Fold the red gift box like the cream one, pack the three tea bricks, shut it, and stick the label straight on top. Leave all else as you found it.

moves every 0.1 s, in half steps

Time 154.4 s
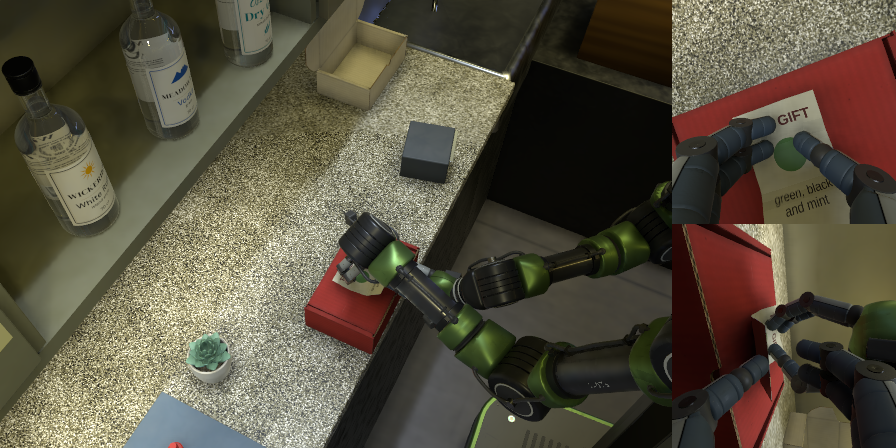C555 R526792423412524542478403510023t500478645i512519647m488519646e651763431 L509798432471594515577514562015t500516645i512485646m488485647e575755355

Rt500502500
Lm500499500
Rt500503499 Lt500501501
Rt500504499
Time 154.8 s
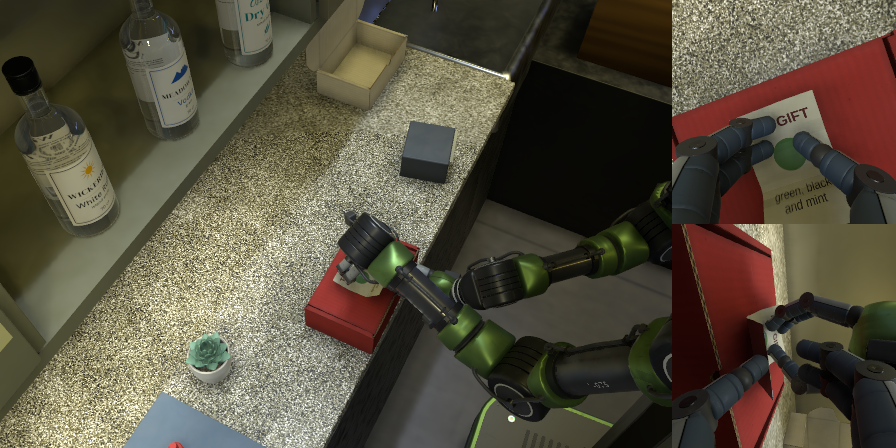C555 R525792423412524542478403510023t500478646i512519647m488519646e651763431 L509798432471594516577514562015t500516644i512485646m488484646e575755355

hold
Rt500504499 Lt500501502
hold
Rt500504499
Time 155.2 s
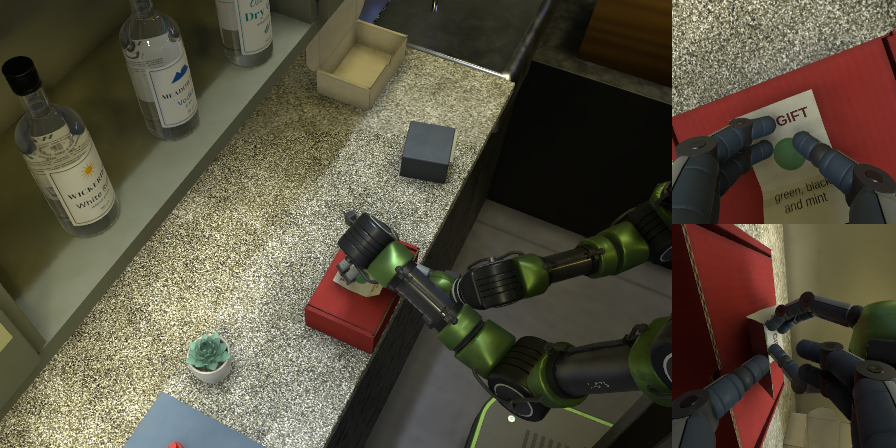C555 R525792423412524542478403510022t500479646i512519647m488519646e651763431 L509798432471594516577514562015t500516645i512485646m488484646e575755355

R503498497 Lt500502502
R506496497
R509494495
R513492493
